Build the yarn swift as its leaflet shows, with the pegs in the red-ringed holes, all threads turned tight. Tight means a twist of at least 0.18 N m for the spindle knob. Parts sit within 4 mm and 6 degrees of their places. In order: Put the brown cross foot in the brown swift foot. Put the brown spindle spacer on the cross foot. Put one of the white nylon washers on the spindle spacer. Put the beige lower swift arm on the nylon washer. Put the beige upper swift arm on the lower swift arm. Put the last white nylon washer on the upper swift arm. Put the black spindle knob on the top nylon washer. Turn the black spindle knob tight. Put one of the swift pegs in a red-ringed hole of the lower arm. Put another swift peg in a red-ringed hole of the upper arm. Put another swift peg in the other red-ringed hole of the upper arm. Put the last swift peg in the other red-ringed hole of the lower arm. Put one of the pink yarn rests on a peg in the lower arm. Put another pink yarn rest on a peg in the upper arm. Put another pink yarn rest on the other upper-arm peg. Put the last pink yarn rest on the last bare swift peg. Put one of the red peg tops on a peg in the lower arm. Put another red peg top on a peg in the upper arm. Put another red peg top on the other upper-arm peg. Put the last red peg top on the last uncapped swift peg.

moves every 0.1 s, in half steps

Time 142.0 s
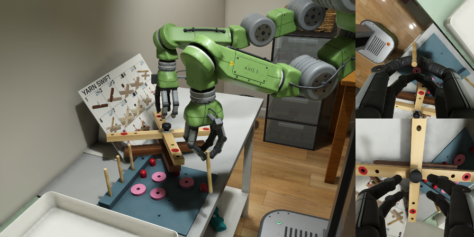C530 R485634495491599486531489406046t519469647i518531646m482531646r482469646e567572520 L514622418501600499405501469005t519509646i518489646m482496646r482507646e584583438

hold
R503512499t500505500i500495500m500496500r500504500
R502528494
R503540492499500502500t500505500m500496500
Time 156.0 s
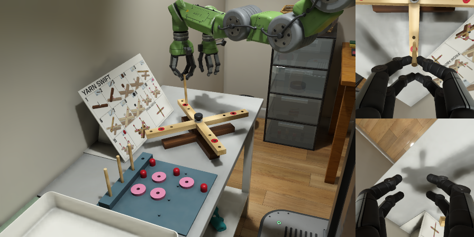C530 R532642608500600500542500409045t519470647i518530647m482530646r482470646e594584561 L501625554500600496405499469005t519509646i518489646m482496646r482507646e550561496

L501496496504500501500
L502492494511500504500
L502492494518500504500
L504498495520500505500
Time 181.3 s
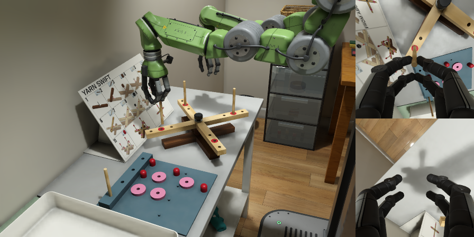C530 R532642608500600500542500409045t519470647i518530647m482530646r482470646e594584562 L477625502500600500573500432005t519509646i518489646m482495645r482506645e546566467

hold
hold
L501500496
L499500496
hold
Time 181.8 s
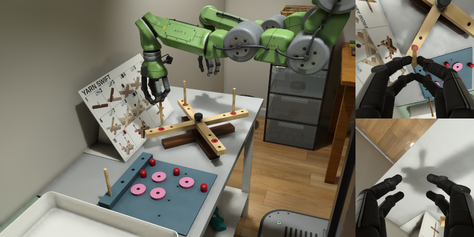C530 R532642608500600500542500409045t519470647i518530647m482530646r482470646e594584562 L477625502500600500573500432005t519509646i518489646m482495645r482506645e546566467

hold
hold
L498508493
L494516487
L495516490
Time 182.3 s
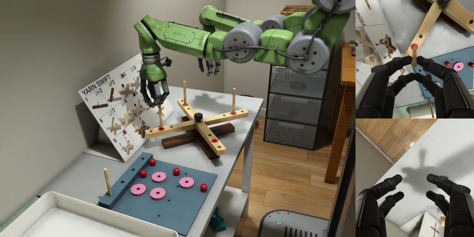C530 R532642608500600500542500409045t519470647i518530647m482530646r482470646e594584562 L476627501500600500573500432005t519509646i518489646m482495645r482506645e545567466

L498512495
L501514498
L503512499
hold
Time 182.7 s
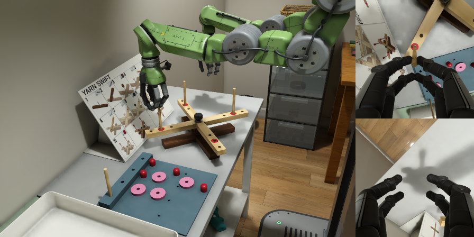C530 R532642608500600500542500409045t519470647i518530647m482530646r482470646e594584562 L476630501500600500573500432005t519509646i518489646m482495645r482506645e545568466

hold
L503500497
hold
Lt500493497i500511496m500509496r500490496
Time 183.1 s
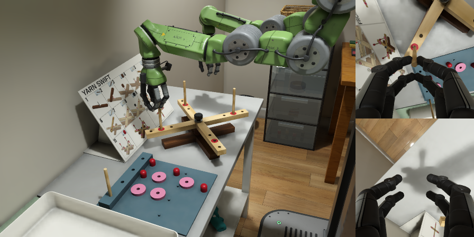C530 R532642608500600500542500409045t519470647i518530647m482530646r482470646e594584562 L476630501500600500573500432005t519509646i518489646m482495645r482506645e545568466

L503506499t500498499i500504499m500503499r500497499
L503514499t500501500i500499500m500499500r500501500
L503514499t500501500i500499500m500499500r500501500
L501508498t500502500i500498500m500498500r500502500
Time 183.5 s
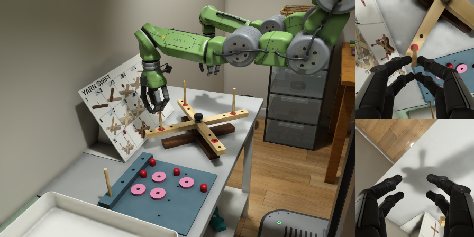C530 R532642608500600500542500409045t519470647i518530647m482530646r482470646e594584562 L476633501500600500573500432008t519511646i518487647m482493646r482508646e545569466

Lt500502500i500498500m500498500r500502500
L503496499t500506500i500494500m500493500r500507500
L503480499t500506500i500494500m500490500r500509500
L502464494t500505500i500496500m500491500r500509500e496488501
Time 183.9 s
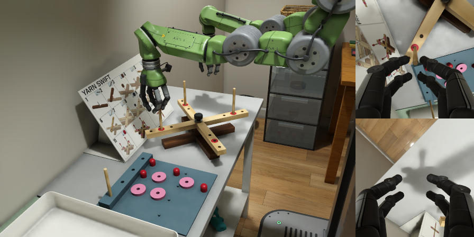C530 R532642608500600500542500409045t519470647i518530647m482530646r482470646e594584562 L476630501500600500573500432019t519517646i518482647m482486646r482515646e545569466

L493454476500496500500m500493501r500506501e492486493
L484458456500488500500
L475472438500478500500t500501500
L471492426501468498500
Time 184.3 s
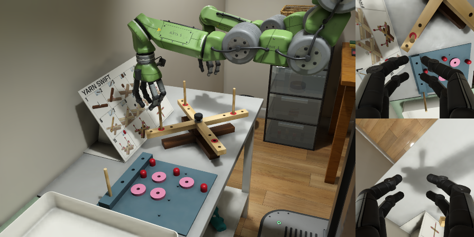C530 R532642608500600500542500409045t519470647i518530647m482530646r482470646e594584562 L472624491500600500580500441022t519519646i518481647m482481647r482519647e544566463

L469500419500462500500
L469502419500462500500
L470502422500462500500
L470502424500462500500
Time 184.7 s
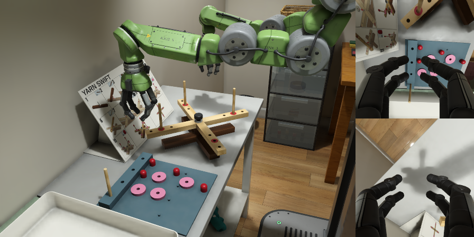C530 R532642608500600500542500409045t519470647i518530647m482530646r482470646e594584562 L464624474501600501594500465022t519519646i518481647m482481647r482519647e540564456

L470502424499462502500
L470504422497464501500
Re497496501 L470504422497464501500e472500471
Re497494501 L470502424500462500500e471508469
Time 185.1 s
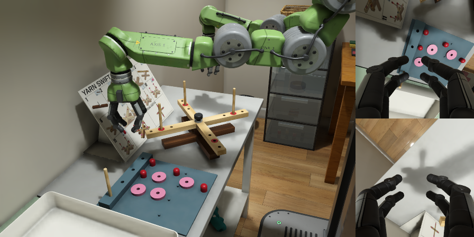C530 R532642608500600500542500409045t519470647i518530647m482530646r482470646e594583561 L458625460500600500599500489022t519519646i518481647m482481647r482519647e535563449

L470502424500462500500
L470502424499464502500
L470502422499464502500
L472502422499462502500
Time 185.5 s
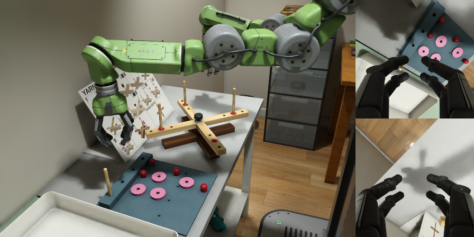C530 R532642608500600500542500409045t519470647i518530647m482530646r482470646e594583561 L450626441501600500598499520022t519519646i518481647m482481647r482519647e528561442

L473502427499464502500
L475502432499470502500
L481500447499482502500
L487500464499492502500
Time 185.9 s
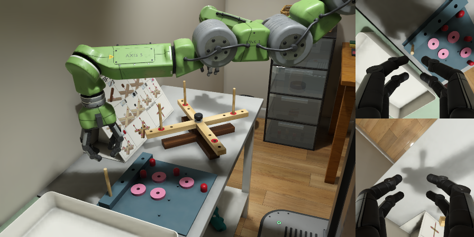C530 R532642608500600500542500409045t519470647i518530647m482530646r482470646e594583561 L445627428500600500593500538022t519519646i518481647m482481647r482519647e522556435

L495500483
hold
hold
hold
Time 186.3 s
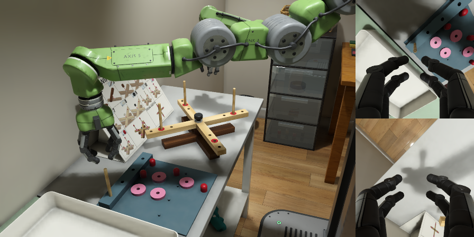C530 R532642608500600500542500409045t519470647i518530647m482530646r482470646e594583561 L444627427500600500592500538022t519519646i518481647m482481647r482519647e521556434

hold
L504498501500498500500
R503504499e497496503 L504502501e497518501
R503516499 L504514501500500500500e497530501
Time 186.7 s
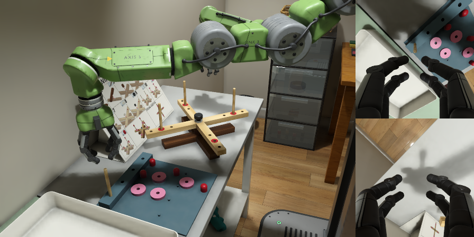C530 R532643608500600500542500409045t519470647i518530647m482530646r482470646e594583561 L444628427500600500592500539022t519519646i518481647m482481647r482519647e521557434

R503530499e497546503 L504530499e496536501
R502534501e495542502 L503534499e496534501
R502528501e497538503 L502526501e496528501
R502512501 L502510501
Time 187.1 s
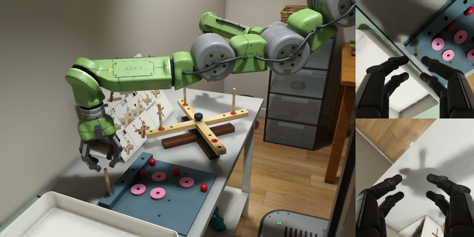C530 R532649608500600500542500409045t519470647i518530647m482530646r482470646e594591561 L444635427500600500592500539022t519519646i518481647m482481647r482519647e521564434

Re497508501 Le497502501
hold
hold
hold
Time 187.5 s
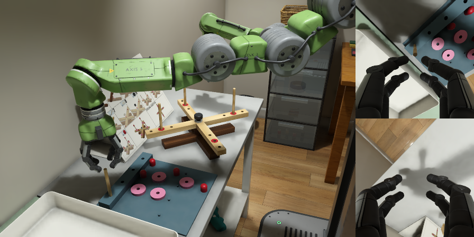C530 R532649608500600500542500409045t519470647i518530647m482530646r482470646e594592561 L444635427500600500592500539022t519519646i518481647m482481647r482519647e521565434

L504514501500506500500
L504530501500510500500
L504540501500508500500
L503540499
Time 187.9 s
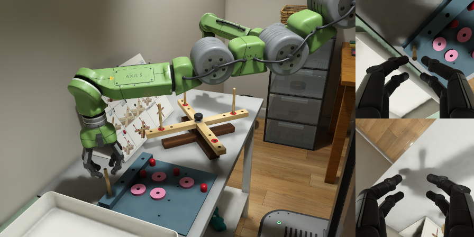C530 R532649608500600500542500409045t519470647i518530647m482530646r482470646e594592561 L444642427501600500594499534022t519519646i518481647m482481647r482519647e521567434

L504536499
L504528499
L504516499
hold
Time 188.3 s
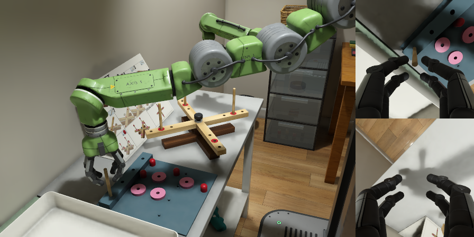C530 R532649608500600500542500409045t519470647i518530647m482530646r482470646e594592561 L444647427500600500594499534022t519519646i518481647m482481647r482519647e520569434

L504498501
hold
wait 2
L506496502
hold
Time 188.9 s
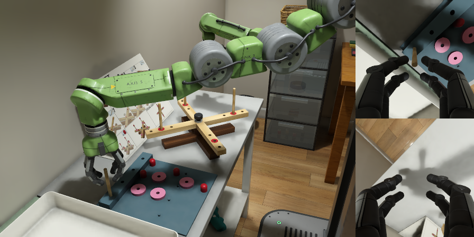C530 R532649608500600500542500409045t519470647i518530647m482530646r482470646e594592561 L444647427500600500594500534022t519519646i518481647m482481647r482519647e520569434

L506496502
hold
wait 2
L504500499t500496500i500505500m500505500r500494500
L503500499
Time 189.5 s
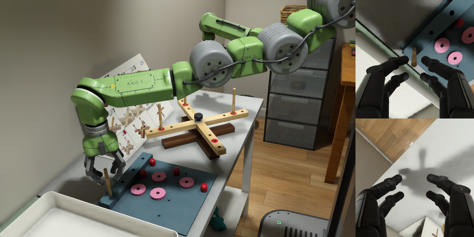C530 R532649608500600500542500409045t519470647i518530647m482530646r482470646e594592561 L444647427500600500594500534021t519518646i518482647m482482647r482518647e520569434

Lt500496500i500505500m500506500
Lt500496500i500505500m500506500r500494500
Lt500496500i500505500m500506500r500494500
Lt500496500i500505500m500506500r500494500
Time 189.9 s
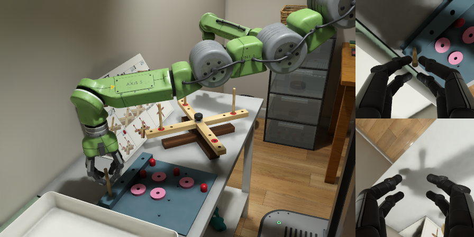C530 R532649608500600500542500409045t519470647i518530647m482530646r482470646e594592561 L444647427500600500594500534009t519513646i518488647m482489647r482511647e520569434

Lt500496500i500505500m500506500r500494500
Lt500499500i500502499m500502499r500498499
Lt500496498i500507497m500506497r500494497
L504496499t500492496i500513494m500511494r500489494
